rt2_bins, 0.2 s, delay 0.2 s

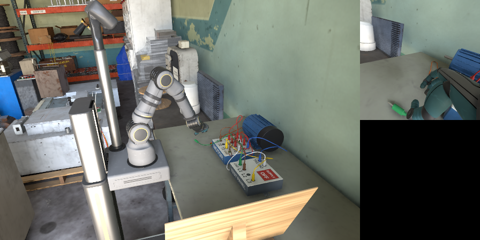R 422 222 73, -11 52 -85, 95 31 7, 18, tips 14 18 91, 14 60 91, 5 37 62. Base. Camera 39 -1062 764, 18 89 -41, 97 -23 -6

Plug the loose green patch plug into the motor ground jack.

0 128 128 122 128 128 128 196 128 128 128 128 128 128 128 128 128 128 128 128
